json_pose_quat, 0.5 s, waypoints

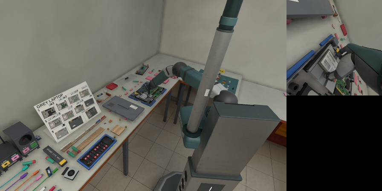R 645 420 834, 31 -18 -93, 47 88 -2, 41, tips 16 9 124, 15 86 126, 6 45 62. Base. Camera -613 414 1737, 81 1 -58, 5 -100 5
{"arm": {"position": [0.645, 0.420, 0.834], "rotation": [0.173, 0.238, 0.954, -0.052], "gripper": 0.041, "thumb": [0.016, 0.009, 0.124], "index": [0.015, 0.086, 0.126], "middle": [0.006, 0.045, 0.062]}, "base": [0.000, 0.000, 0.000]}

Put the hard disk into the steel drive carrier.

{"arm": {"position": [0.645, 0.421, 0.828], "rotation": [0.173, 0.239, 0.954, -0.052], "gripper": 0.027, "thumb": [0.016, 0.010, 0.124], "index": [0.015, 0.084, 0.125]}, "base": [-0.001, 0.000, 0.000]}
